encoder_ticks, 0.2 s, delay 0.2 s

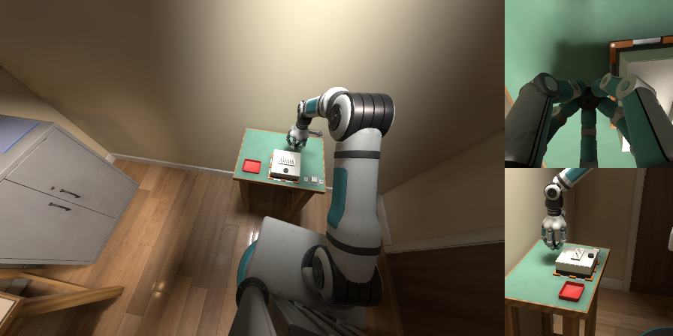R joints -16 48 85 0 47 -113, 652 165 78, 0 0 -100, -62 78 0, 20, tips 0 -19 147, 17 -6 146, 10 14 146, -10 14 146, -17 -6 146. Torso joints 704. Camera 7 209 834, 48 16 -86, 31 -95 0
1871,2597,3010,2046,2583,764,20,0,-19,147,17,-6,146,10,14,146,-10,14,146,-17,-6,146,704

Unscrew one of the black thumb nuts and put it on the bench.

1902,2684,2885,2044,2622,1300,5,0,-10,142,5,-4,139,4,5,140,-4,4,140,-7,-2,140,704
